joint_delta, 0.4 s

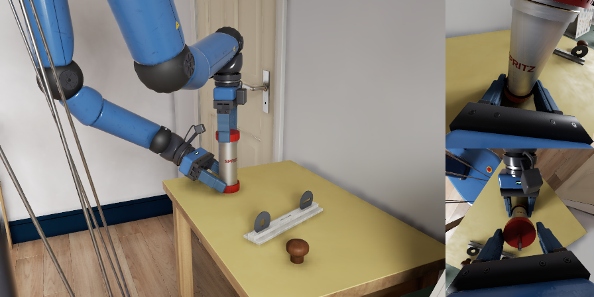R joints -41 24 76 0 -100 84, 457 112 152, 0 0 -100, 68 73 0, 69. L joints 14 -4 63 77 -59 67, 453 116 20, 53 -73 -42, -81 -59 0, 59. Torso joints 830. Camera -35 -749 421, 46 84 -30, 87 -49 -2

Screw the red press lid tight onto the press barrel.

R500501499500499191500 L500500501498500503484
